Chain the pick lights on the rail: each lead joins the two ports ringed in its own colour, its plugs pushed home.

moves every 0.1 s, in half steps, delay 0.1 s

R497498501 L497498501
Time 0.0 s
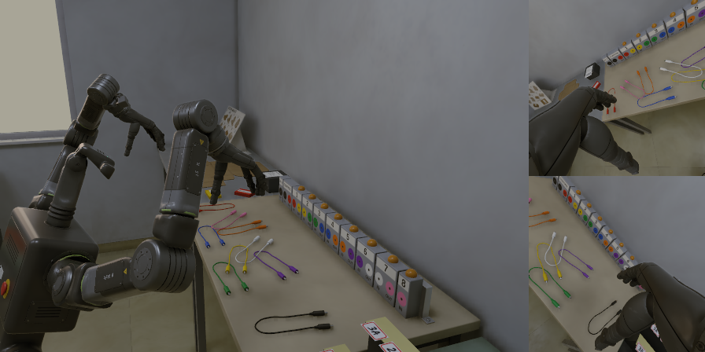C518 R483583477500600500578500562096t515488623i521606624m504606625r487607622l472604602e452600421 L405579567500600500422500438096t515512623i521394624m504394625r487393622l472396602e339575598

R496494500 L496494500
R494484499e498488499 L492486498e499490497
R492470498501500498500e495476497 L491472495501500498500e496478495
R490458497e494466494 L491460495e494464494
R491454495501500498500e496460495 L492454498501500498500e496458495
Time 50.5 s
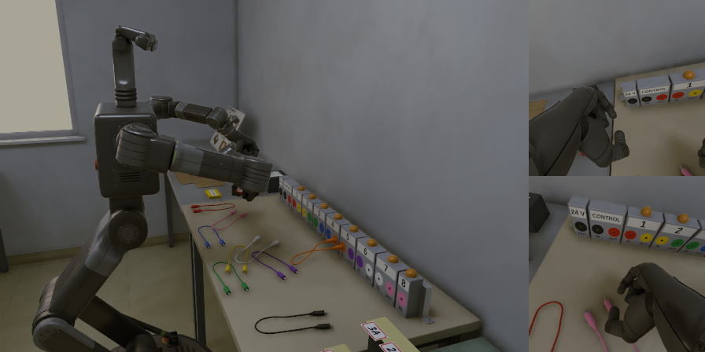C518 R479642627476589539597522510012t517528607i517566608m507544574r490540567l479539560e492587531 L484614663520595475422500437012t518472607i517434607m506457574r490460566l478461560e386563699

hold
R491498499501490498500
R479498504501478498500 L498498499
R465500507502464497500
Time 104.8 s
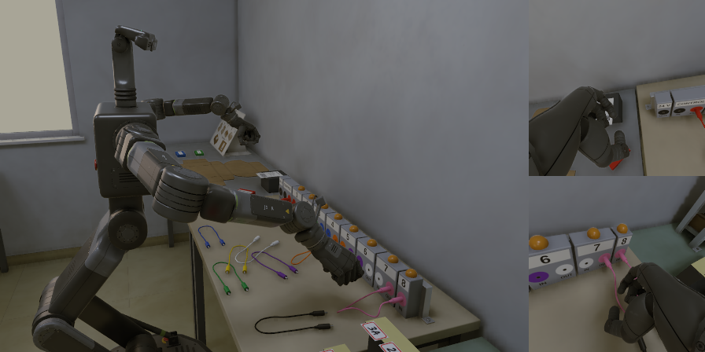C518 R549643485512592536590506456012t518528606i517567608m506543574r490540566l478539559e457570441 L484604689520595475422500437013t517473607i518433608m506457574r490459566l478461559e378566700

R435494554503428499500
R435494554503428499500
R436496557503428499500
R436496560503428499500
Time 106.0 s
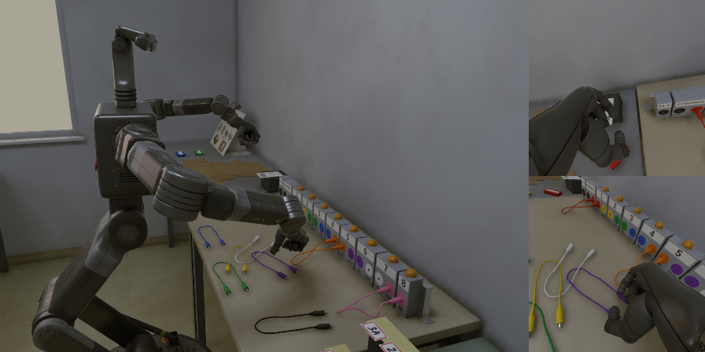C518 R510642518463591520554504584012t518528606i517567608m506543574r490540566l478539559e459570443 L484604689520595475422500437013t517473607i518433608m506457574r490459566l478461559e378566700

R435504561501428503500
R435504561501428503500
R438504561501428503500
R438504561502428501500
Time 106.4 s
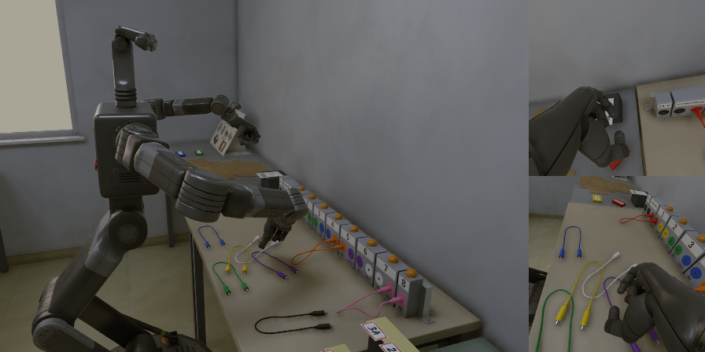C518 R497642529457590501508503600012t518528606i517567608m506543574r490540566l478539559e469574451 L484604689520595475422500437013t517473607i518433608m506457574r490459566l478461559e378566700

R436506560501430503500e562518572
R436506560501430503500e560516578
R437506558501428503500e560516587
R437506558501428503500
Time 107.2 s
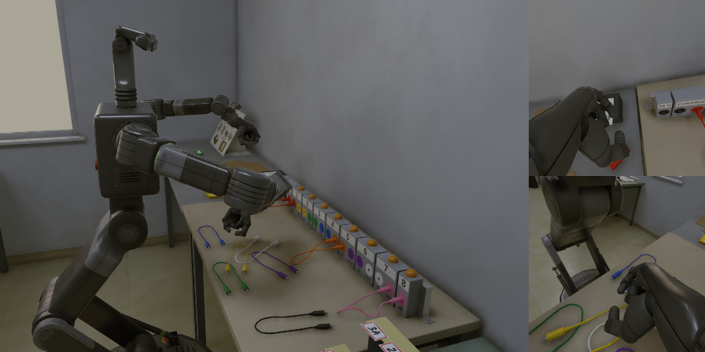C518 R473645551472589464422501563012t518528606i517567608m506543574r490540566l478539559e491583483 L485604690520595475422500437013t517473607i518433608m506457574r490459566l478461559e378566700

R442512549499430502500e522514623
R444514546499430502500e511518626
R447516543499428502500e500518624
R450518537500430500500e492518619
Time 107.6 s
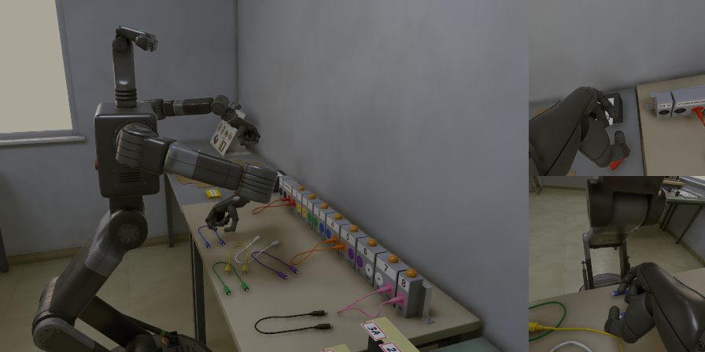C518 R463648560491589454402501520012t518528606i517567608m506543574r490540566l478539559e495586507 L484604690520595475422500437013t517473607i518433608m506457574r490459566l478461559e378566700

R455518532500436500500e486516606
R466518526500444500500e483512590
R475520518499460502500
R482522510500476500500
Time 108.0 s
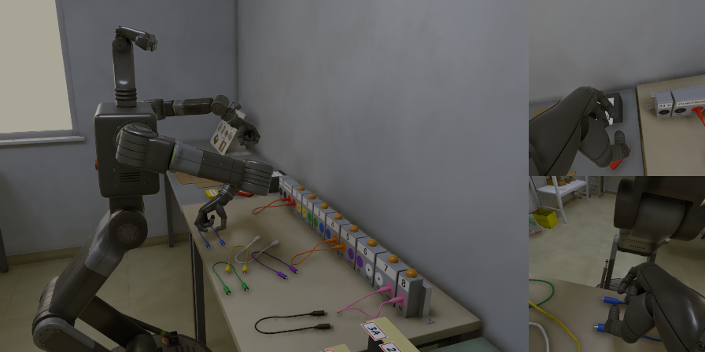C518 R455652567511588454403500477012t518528606i517567608m506543574r490540566l478539559e493589528 L484604690520595475422500437013t517473607i518433608m506457574r490459566l478461559e378566700

R490514505
R496506500
R499500497500500500500
hold
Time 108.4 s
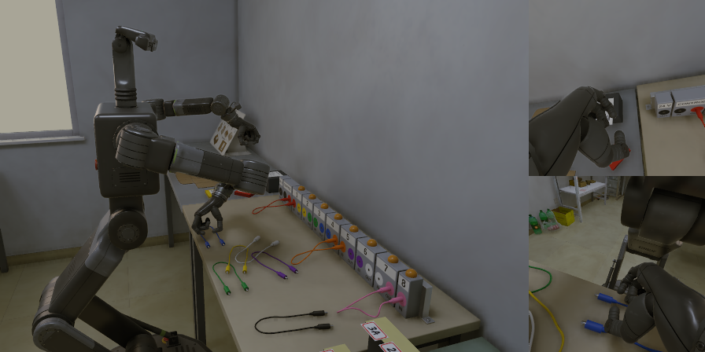C518 R453655569516588456406500466012t518528606i517567608m506543574r490540566l478539559e491591533 L484604690520595475422500437013t517473607i518433608m506457574r490459566l478461559e378566700

hold
R492514493502498501500t499502500i500498500
R486530489t500502499i501497499m500500499
R485538486500498500500t500501500i500498500m500501500
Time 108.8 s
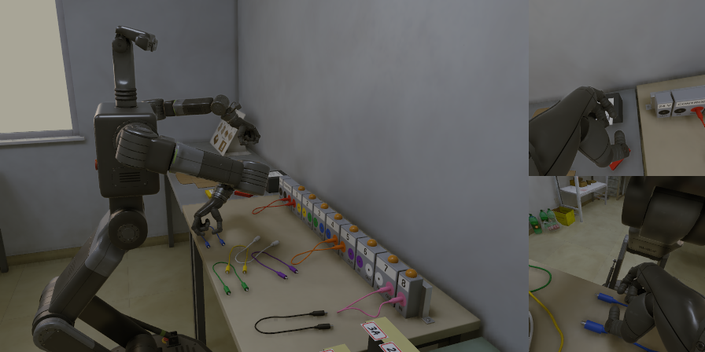C518 R452657568516588456406500465011t517529606i517566608m506543574r490540566l478539559e491591533 L484604690520595475422500437013t517473607i518433608m506457574r490459566l478461559e378566700

R487534490i500499500
R492526493t500503499i500497499m500500499r500500499l501500499
R498518496t500500501i500499500m500500501r500500501l501500500
R499510497t500502499i500497499m500500499r500500499
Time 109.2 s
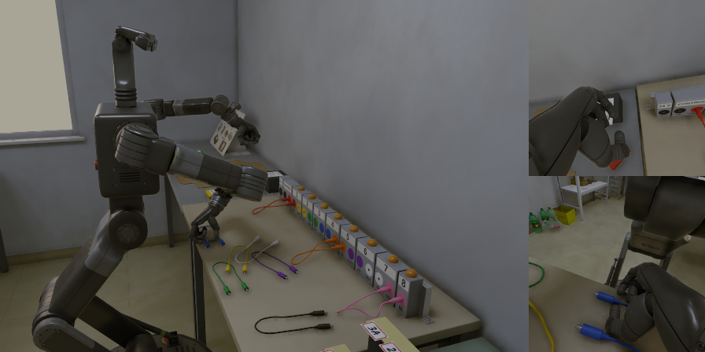C518 R450663567516588456406500465008t518531605i518563607m506544573r490540565l479539559e489596533 L484604690520595475422500437013t517473607i518433608m506457574r490459566l478461559e378566700

Rt500500501i500499501m500500501r500500501
Rt500501500i500499500r500501500
Rt500504499i501496499m500500498r500501498l500500498
Rt500507498i501493498m500500497r500500497
R501502498m500500497r500500497l500500497
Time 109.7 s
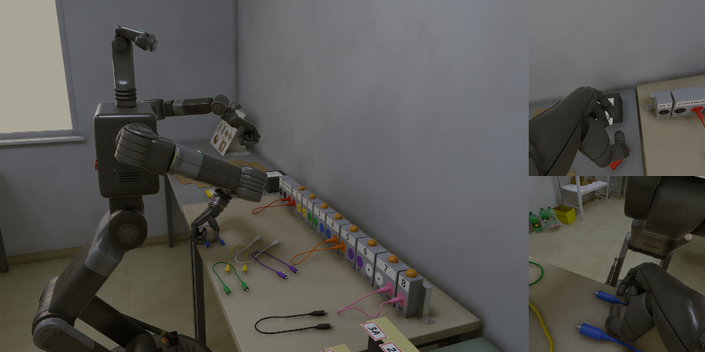C518 R450664567516588456406500465005t518533605i518561606m506543573r490541565l479540559e489596533 L484604690520595475422500437013t517473607i518433608m506457574r490459566l478461559e378566700

Rt500505499i501496499m500500497r500500497
Ri500497500m500500497r500500497l501501498
Rt499504499m500500497r500500497l501501498
R501492498i500496499m500500497r500500497l500501498
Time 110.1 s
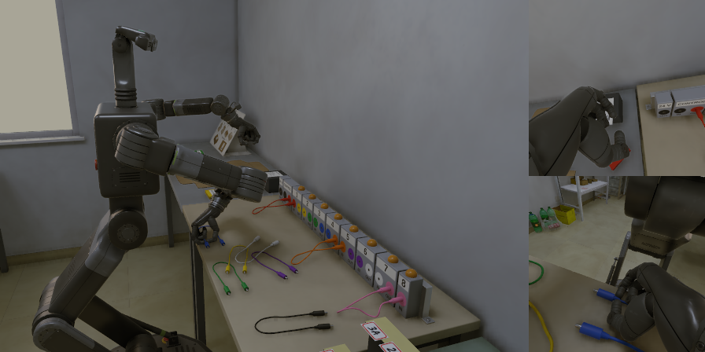C518 R450664567516588456406500465000t519538604i519556605m506544569r490540561l479540555e489596533 L484604690520595475422500437013t517473607i518433608m506457574r490459566l478461559e378566700

R504478498t500505499i501495499m500500497l500500498
R508458498500506500500t500504499i500496499m500500497r500501497l500500498
R515440498501516498500t500502500i500498500l500501498e520462479
R524434498502534497500m500501499
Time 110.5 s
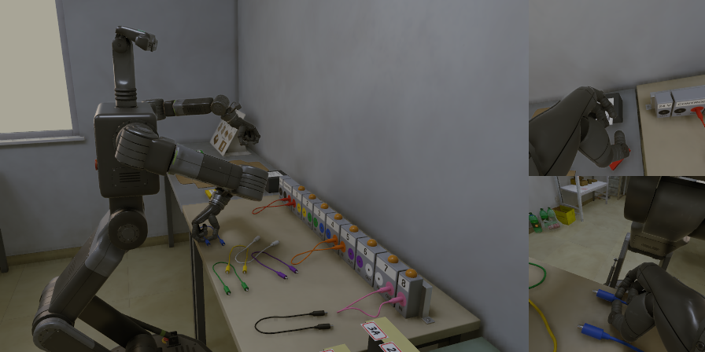C518 R451660567516588456406500466000t518539605i519556607m506544565r490541558l479541553e490594532 L484604690520595475422500437013t517473607i518433608m506457574r490459566l478461559e378566700

R532438498502552497500r499501500
R534448497502566497500t500503499i500497499l500500501
R535456496500572496500m500500501
R536464498500574493500e512474418
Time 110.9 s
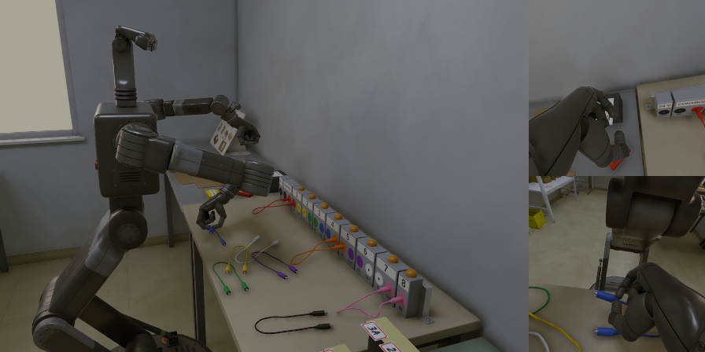C518 R456649567504589454400502496000t518538605i519556607m506544564r490542557l478542552e494588521 L484604690520595475422500437013t517473607i518433608m506457574r490459566l478461559e378566700

R536470498499574495500e506474420
R537472497499574495500
R538474495499574495500
R536480494497572493500
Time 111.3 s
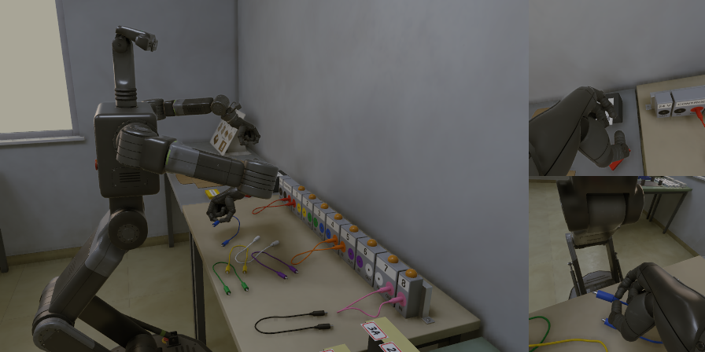C518 R463643567484589456411506544000t517538606i519556607m506544565r490542557l478542552e496583505 L485604690520595475422500437013t517473607i518433608m506457574r490459566l478461559e378566700

R536482494496572495500
R538484495496572495500e486480426
R538486495496574495500e482480429
R538488495496572495500e480478432
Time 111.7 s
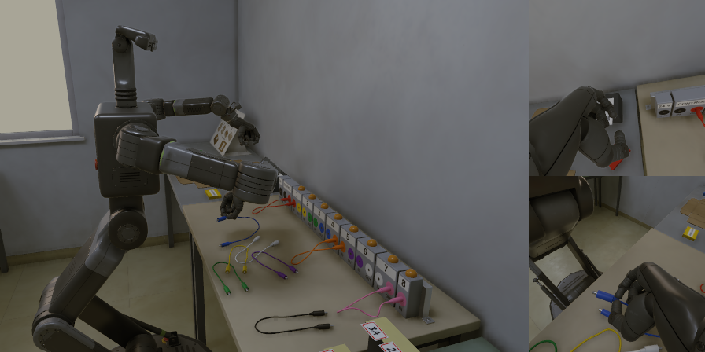C518 R469639567468588466442511581000t517538606i519556607m506544565r490542557l478542552e493580490 L485604690520595475422500437013t517473607i518433608m506457574r490459566l478461559e378566700

R539488493495572497500e478478436
R539492493494572499500
R539494493494574499500
R539494493494574499500
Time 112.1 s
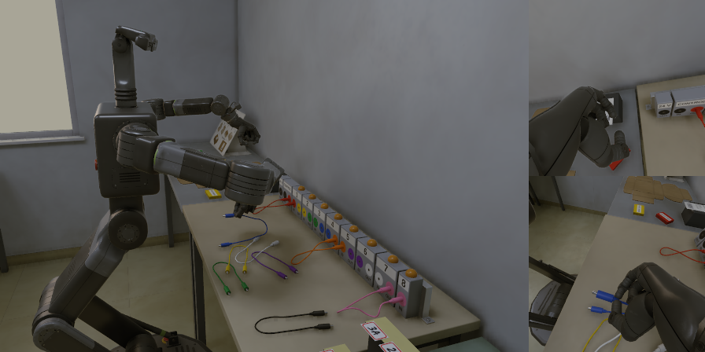C518 R477637567457588481487515598000t517538606i519556607m506544565r490542557l478542552e490576478 L484604690520595475422500437013t517473607i518433608m506457574r490459566l478461559e378566700

R537494492496574500500
R536496494495572501500
R538498495495572501500e484478472
R539500498495574501500
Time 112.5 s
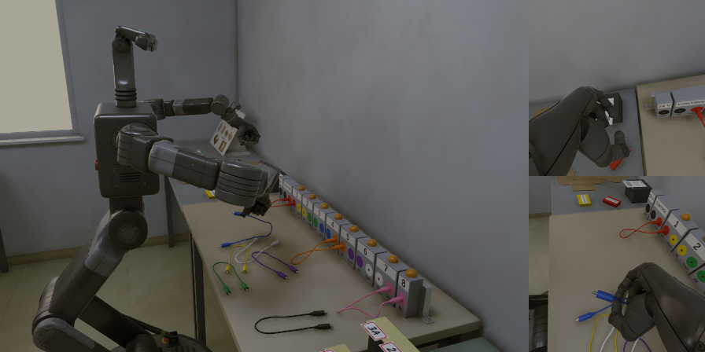C518 R484637566452588500535519592000t517538606i519556607m506544565r490542557l478542552e485573469 L484604690520595475422500437013t517473607i518433608m506457574r490459566l478461559e378566700

R537502497493574503500r500500501
R537502497495574504500
R538504495495574504500
R538504495495574504500t501504498i501496498r500501499
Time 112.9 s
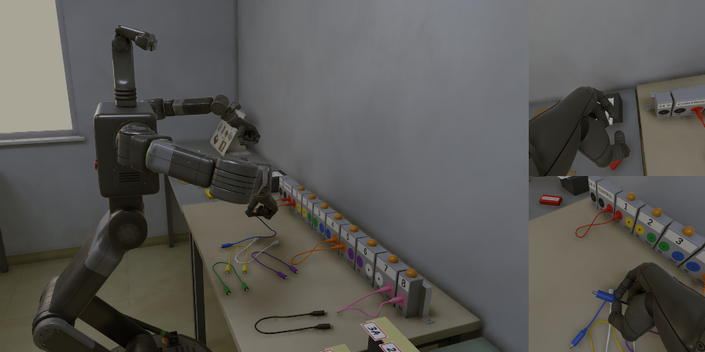C518 R492637567456588520573523564000t517538606i519556607m506544565r490542558l478542553e483571465 L484604690520595475422500437013t517473607i518433608m506457574r490459566l478461559e378566700

R539506498497574505500t501503499i501497499
R539508498497574505500t501504498i501496498e511516521
R539510500497576505500t500503499i500497499m500500499l501500499e517516526
R539510500499574506500i500497498e519518535
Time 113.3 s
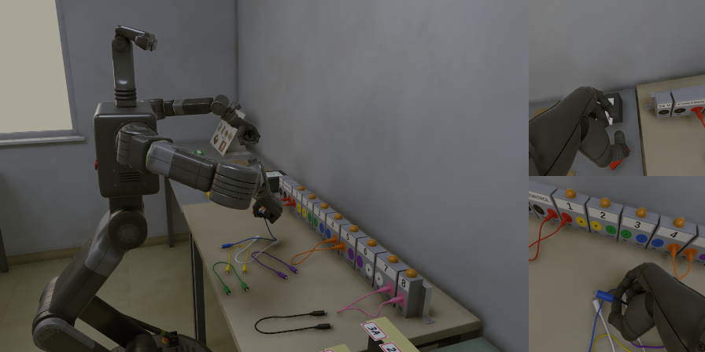C518 R500638567467587537594527521000t518538606i519555608m506544565r490543557l478542553e483574466 L484604690520595475422500437013t517473607i518433608m506457574r490459566l478461559e378566700

R539512500499574506500e520522537
R539514500500574507500t501505498i501496498e521522543
R540516503501574505500t501503499i501497499
R540518503501574505500t501504498i501496498
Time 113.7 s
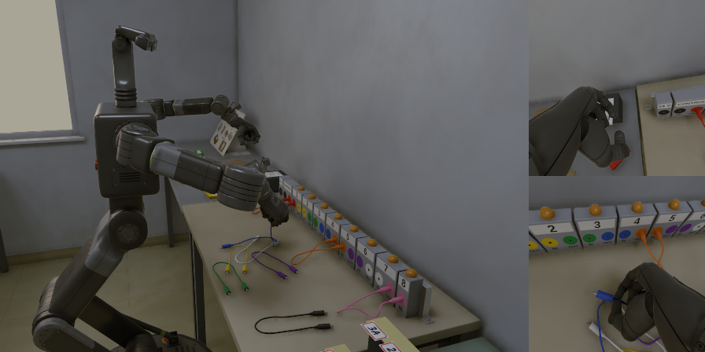C518 R508641568485586548591531474000t517538606i519555607m506544564r490543557l479542552e487578473 L484604690520595475422500437013t517473607i518433608m506457574r490459566l478461559e378566700

R542520504501574505500t500503498i500497498
R544522505501574505500m500500501e519526562
R544526508502574504500l500500501e517526566
R545530511502570504500t501504498i501496498e514528567
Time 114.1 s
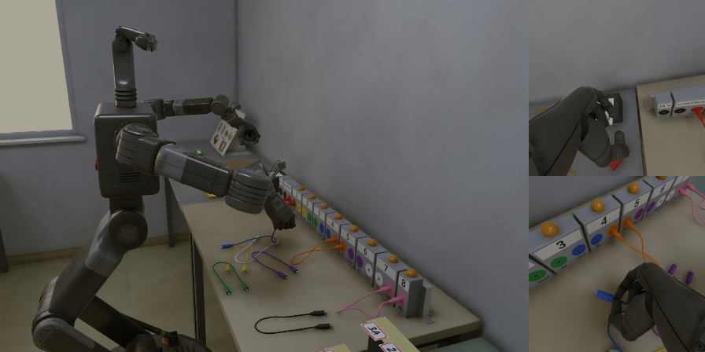C518 R517645569506586551567534434000t517538606i519555608m506544564r490543557l479542552e491583484 L484604690520595475422500437013t517473607i518433608m506457574r490459566l478461559e378566700

R545532511505562503500i501497499e507536562
R542532511503546502500e500542551
R539530509502526501500e495538536
R527524505500510500500
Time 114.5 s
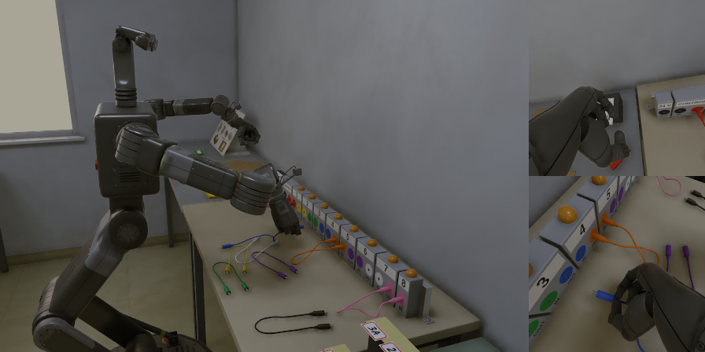C518 R527651571525585547534537414000t518539606i519556608m506544565r490543557l478542552e492590496 L485604690520595475422500437013t517473607i518433608m506457574r490459566l478461559e378566700

R515510502
R503502499
hold
Rr500500501
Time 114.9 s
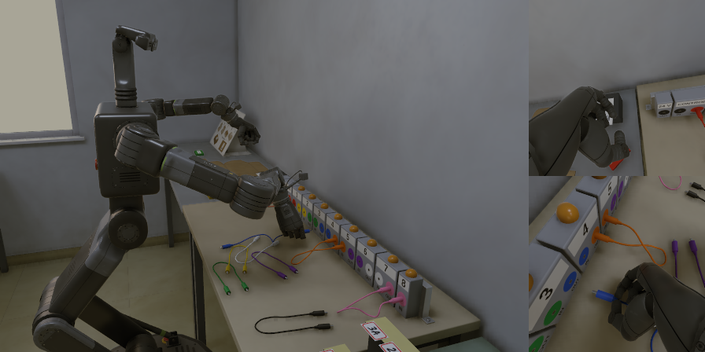C518 R531654572527585545530537412000t518539606i519556608m506544565r490543557l478542552e492593499 L485604690520595475422500437013t517473607i518433608m506457574r490459566l478461559e378566700

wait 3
R498498496
hold
hold
R499498497
hold
R501496498
R515492502501504498500
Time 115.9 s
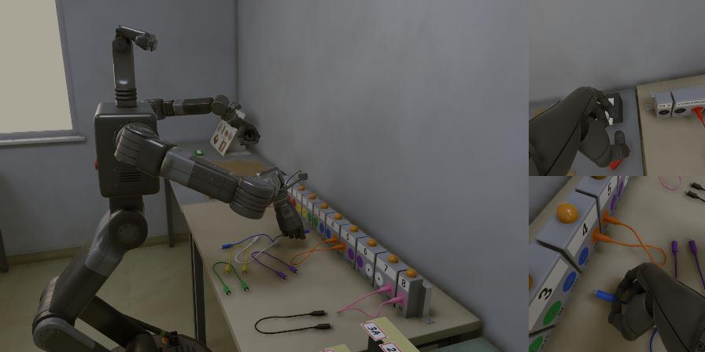C518 R531654572527585545530537412000t518539606i519556608m506544565r490543558l478542553e492593499 L485604690520595475422500437013t517473607i518433608m506457574r490459566l478461559e378566700

R528488508502508497500
R535490512
R533494511501504498500
R526498506
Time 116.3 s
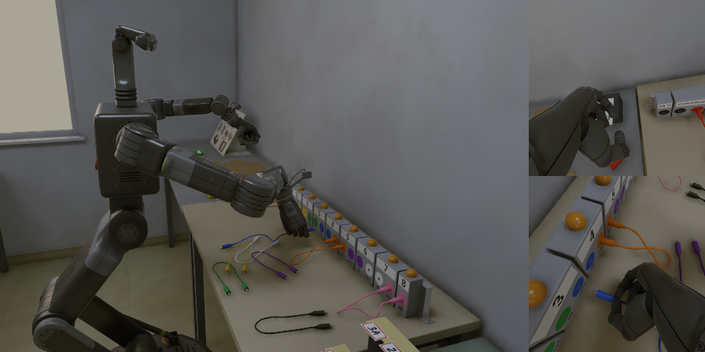C518 R535653574529584545528538412000t518539606i519556608m506544565r490543558l478542553e492593501 L484604690520595475422500437013t517473607i518433608m506457574r490459566l478461559e378566700

R519498504
R513498501
R512498503
R512498503
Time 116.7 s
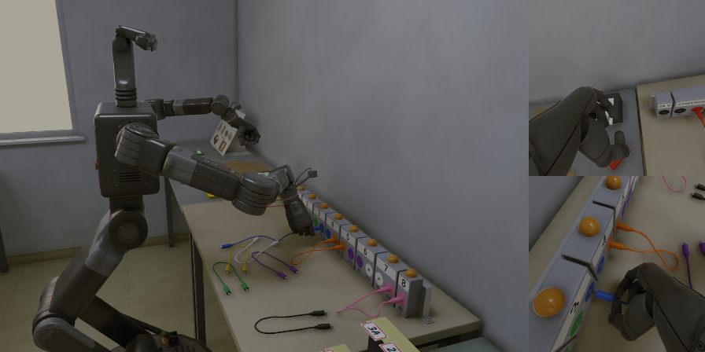C518 R540653575530584545527538411000t518539606i519556608m506544565r490543558l478542553e493593504 L485604690520595475422500437013t517473607i518433608m506457574r490459566l478461559e378566700

R512496503
R517494503i500496498
R520494502t501504498i501495497r500500499l500500499
R522494502t501505498i501494497m500501499r500500498
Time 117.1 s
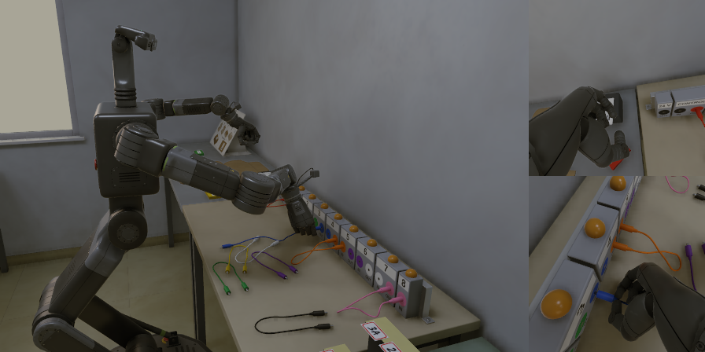C518 R541653576529584545527538411000t517539606i519556608m506544565r490543558l478542553e493592505 L484604690520595475422500437013t517473607i518433608m506457574r490459566l478461559e378566700

R524492503t501506497
R520494502t501507497i501493497m500500498l500500499
Rt502508496i501492496m500500499
Rr500501499
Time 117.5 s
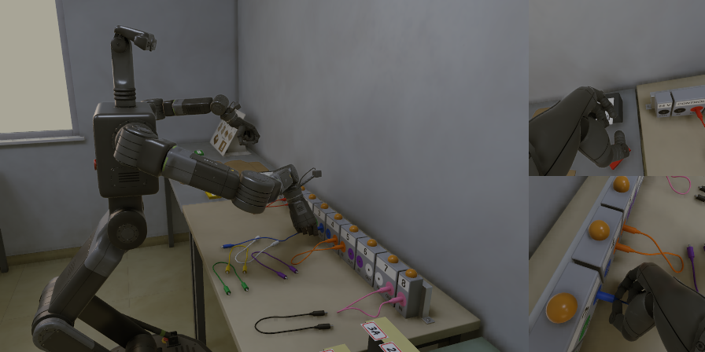C518 R543653576529585545527537411000t516539606i519556608m506545564r490542557l478542552e493592506 L484604690520595475422500437013t517473607i518433608m506457574r490459566l478461559e378566700

hold
hold
R509496501t502506497i501494497m500500501r500500501
R501496498t501499499i500500499m500500502r500499502l501498502e504492498
Rt501492501i499507500m500500506r500499505l501498506
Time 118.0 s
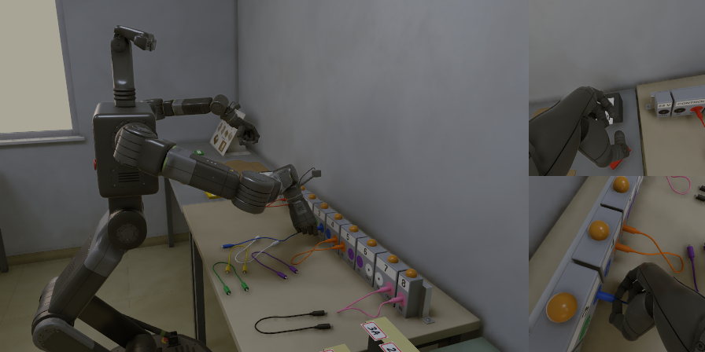C518 R543653576530584545527537411000t517539606i519556608m506545563r490543556l478541551e493592506 L484604690520595475422500437013t517473607i518433608m506457574r490459566l478461559e378566700

Rt501489501i499510500m500499506r500498505l501498508
R499494495t501489501i499510500
R491490492i499504500m500500502r500500502l500500502
R477478488t500498500i500501500m500500505r500500502l500500501
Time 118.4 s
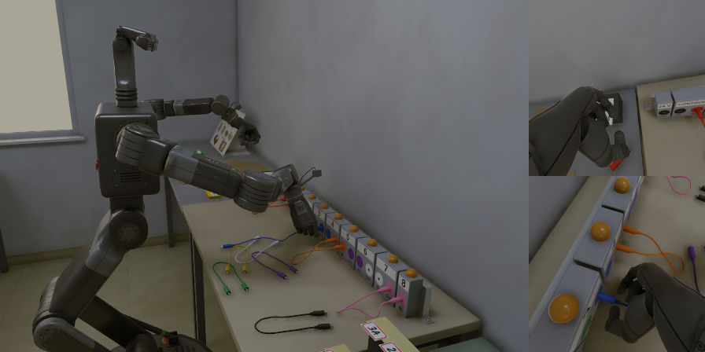C518 R543653576530584545527538411012t518528607i518566607m506544570r490541562l479539559e493591506 L485604690520595475422500437013t517473607i518433608m506457574r490459566l478461559e378566700

R464468486500496500500t500501500r500500502
R452464483498480499500t500501500r500500502
R444464480497462498500m500500501r500500502
R440470480493442496500
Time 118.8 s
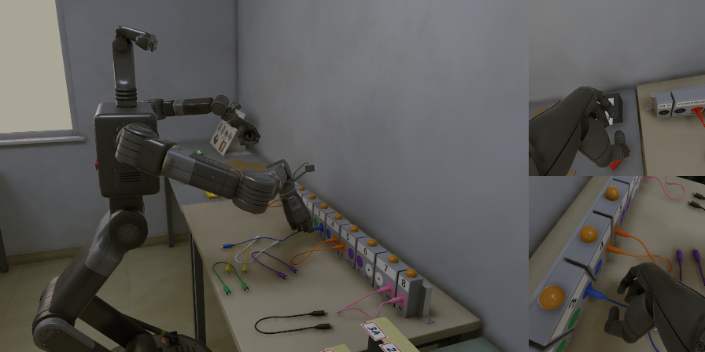C518 R536647574527584547534537414013t518528607i518566608m506544574r490541564l478539560e493590500 L485604690520595475422500437013t517473607i518433608m506457574r490459566l478461559e378566700

R440474480494432494500r500499501e489472428
R441482481494428494500r500499501e487470429
R443484482495426492500
R444488485495426492500
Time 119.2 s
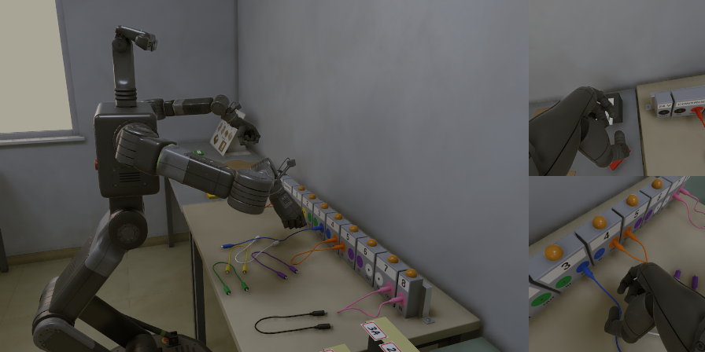C518 R524643570508586551570531436012t518528607i518566608m506544574r490540566l478539560e491585487 L484604690520595475422500437013t517473607i518433608m506457574r490459566l478461559e378566700

R445490486498424492500
R445494486498424492500
R448496485499426490500e472476441
R449498488501426491500
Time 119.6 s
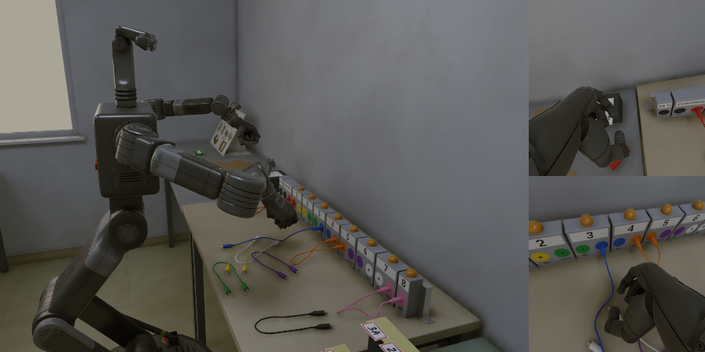C518 R512641568488587548594525478012t518528606i518566608m506544574r490540566l478539560e486582474 L484604690520595475422500437013t517473607i518433608m506457574r490459566l478461559e378566700

R451498489502426492500
R451502489502426492500
R452502490503426490500
R451504489505426491500
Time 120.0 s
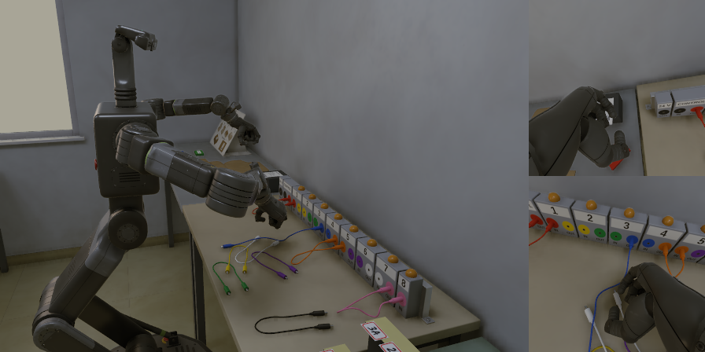C518 R502642565471588538595520525012t518528606i518566608m506544574r490540566l478539560e481578465 L484604690520595475422500437013t517473607i518433608m506457574r490459566l478461559e378566700

R452506490507426492500e492476486
R453508493506426494500
R455508494507424492500
R455510494509424493500
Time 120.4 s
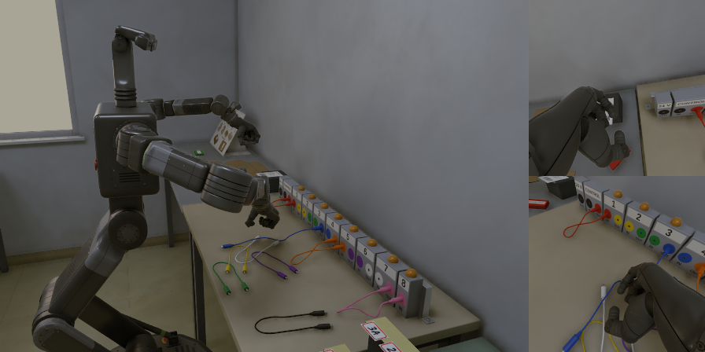C518 R492643563460588524572514568012t518528606i518566608m506544574r490540566l478539560e480574461 L484604690520595475422500437013t517473607i518433608m506457574r490459566l478461559e378566700

R456512492509426496500
R456516492508426498500
R456516495510424499500
R458520496510424499500
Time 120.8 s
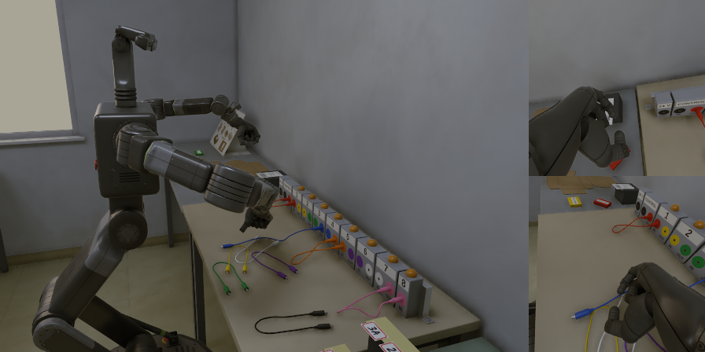C518 R484646561454589507531508595012t518528606i518566608m506544574r490540566l478539560e481575463 L484604690520595475422500437013t517473607i518433608m506457574r490459566l478461559e378566700

R460522497509424501500
R467524497509430501500
R473526498508440502500e522526548
R483528497506458501500
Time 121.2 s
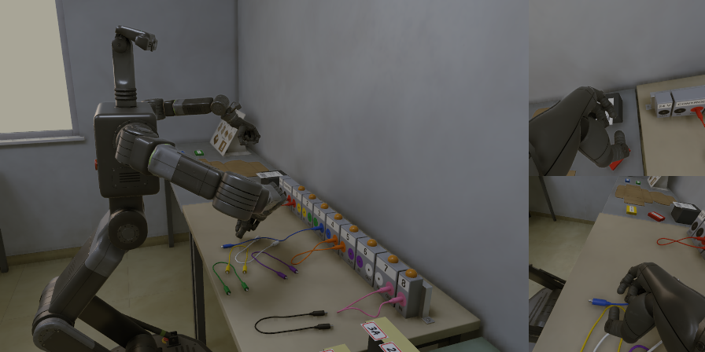C518 R477651560454588490483502599012t518528606i518566608m506544574r490540566l478539560e485582471 L484604690520595475422500437013t517473607i518433608m506457574r490459566l478461559e378566700

R488528497504474500500
R493520496
R497506498500496500500
hold
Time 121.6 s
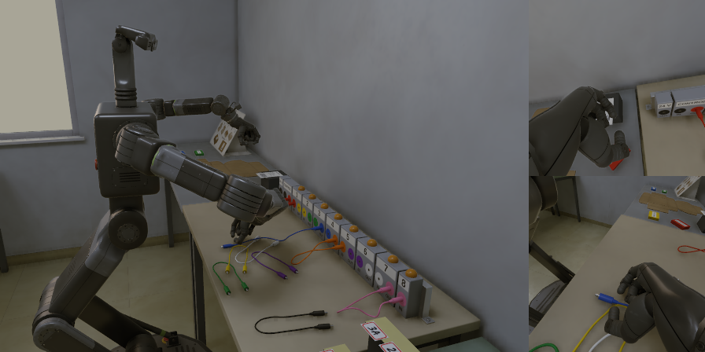C518 R475655560456588485468499595012t518528606i518566608m506544574r490540566l478539560e487585476 L484604690520595475422500437013t517473607i518433608m506457574r490459566l478461559e378566700

hold
hold
R495514504t500503500i500498500
R491528511t500503499i500498499m500500499r500500499l501500499
R490538513t500502500i500498500m499500500r499500500l501500500
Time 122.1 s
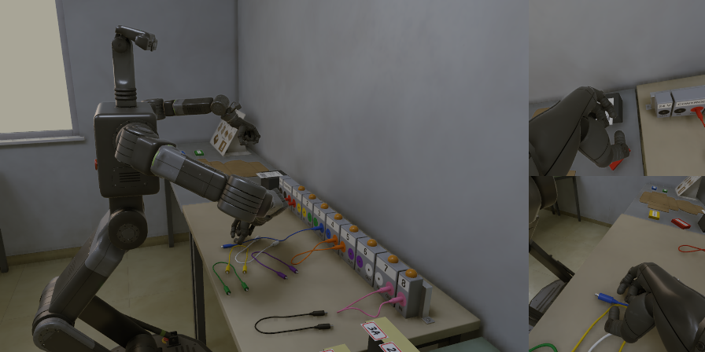C518 R474657561456588485467500595010t518529607i518565608m506544574r490540566l478539560e487586477 L484604690520595475422500437013t517473607i518433608m506457574r490459566l478461559e378566700

R491536511i500499500m499500500r500501500
R495528504t500503499i500496499m500500498r500500498l500500499
R497518501t500499500i500499500m501500500r501500500l500501500
R501508498t500502499i500497499m501500500r500500499
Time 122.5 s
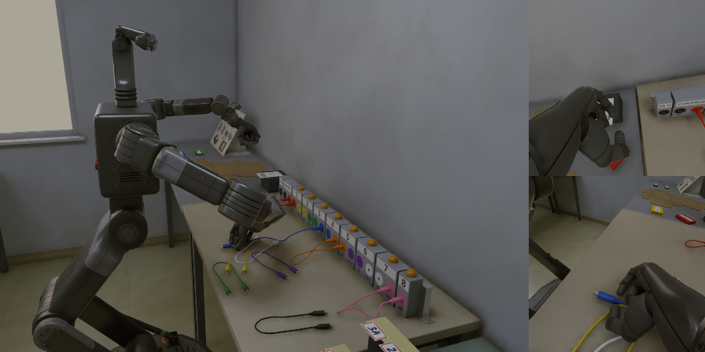C518 R473663563456588485467500594006t518532606i518563607m506544573r490540565l479539559e487590480 L484604690520595475422500437013t517473607i518433608m506457574r490459566l478461559e378566700

Rt499500501i500500501m500500502r500500501l500500501
R499504497t499501500i500499500m500500501
Rt499504499i500496499m500500498r500500498l500500498
Rt499499501i500501501m499500500r500500501l501500500
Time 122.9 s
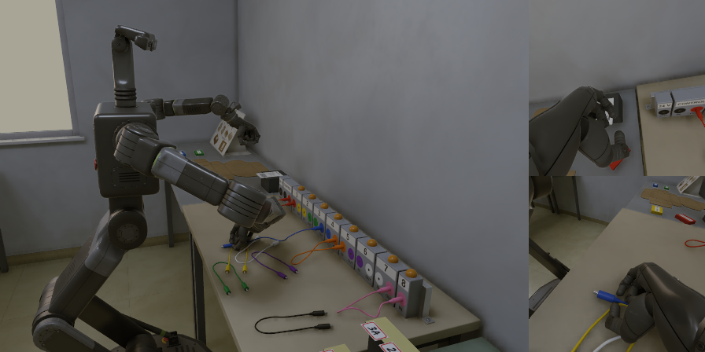C518 R473664563456588485467500595005t519532605i518562607m507543574r490540566l479539560e487590480 L484604690520595475422500437013t517473607i518433608m506457574r490459566l478461559e378566700

Rt498498502m500500501r500500501l500500501
Rt499502502i500498502
hold
Rt499503501i500496501
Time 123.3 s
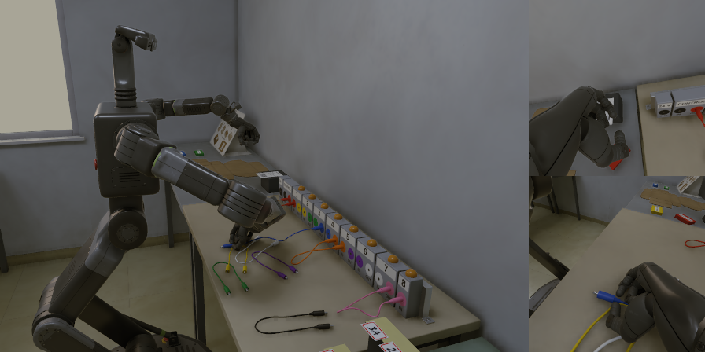C518 R473663563456589485467500595002t519534605i518560607m507543574r490540566l479539560e487591480 L484604690520595475422500437013t517473607i518433608m506457574r490459566l478461559e378566700

Rt499503501i500496501
Ri500495501
Rt499499500i500499499
Rt499503498i501495497m500500498r500500498l500500498
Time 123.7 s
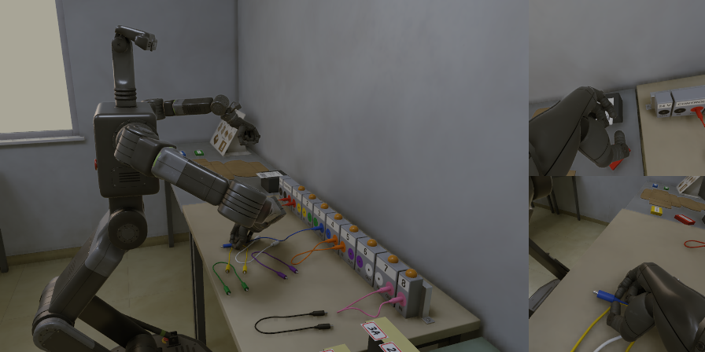C518 R473663563456589485467499595000t519536606i518557609m507543574r490540566l478539560e487590480 L484604690520595475422500437013t517473607i518433608m506457574r490459566l478461559e378566700

Rt500507497i502493496m500500497r500500497l501500497
Ri502492496m500500497
Ri501494497m500500497r500500497l501501497
Rm500500497r500500497
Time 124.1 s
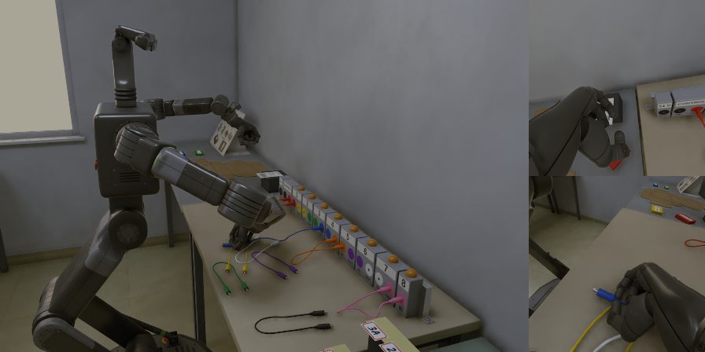C518 R473664563456588485467500595000t519537605i520554607m507543571r490540563l479539557e487591480 L484604690520595475422500437013t517473607i518433608m506457574r490459566l478461559e378566700

Rt499506498m500500497r500500497l500500498
Rt500506498m500500497r500500497l500500498
Rm500500497l500500498
Rm500500497r500501497l500501498
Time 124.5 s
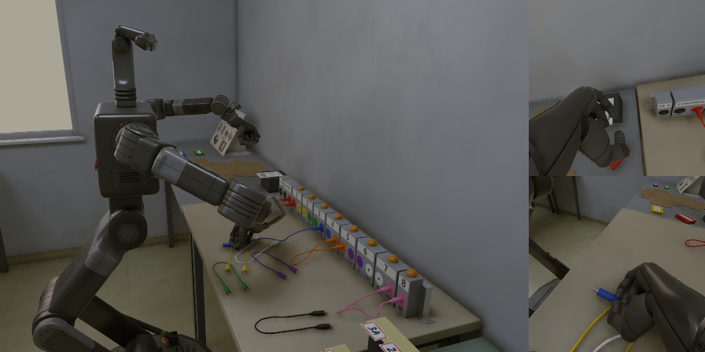C518 R473664563456588485467500595000t519537605i519554606m507544567r491540559l479540554e487591480 L484604690520595475422500437013t517473607i518433608m506457574r490459566l478461559e378566700

hold
Rm500501498l500501498
R499500497m500501498r499501499
R505488499
R511474497500504500500
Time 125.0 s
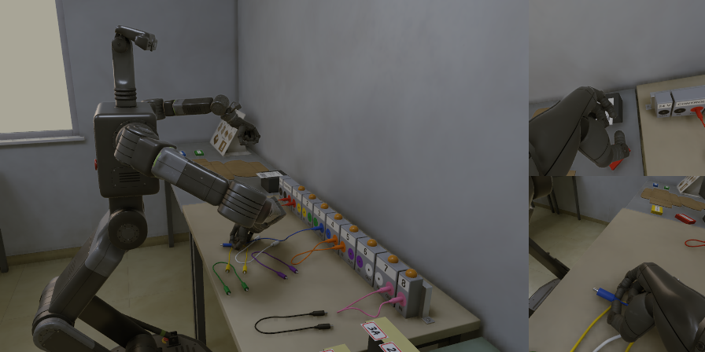C518 R473664563456588485467500595000t519538605i519554607m507544564r490541557l479541551e487590480 L484604690520595475422500437013t517473607i518433608m506457574r490459566l478461559e378566700

R522464494498520499500t500505498i501495498m500501499r500502499e498472476
R530462492498540499500t500503499i500497499e490468459
R537464489498556499500m500500501r500501500e480466444
R541468490500566500500r500500501l500500501e473470440
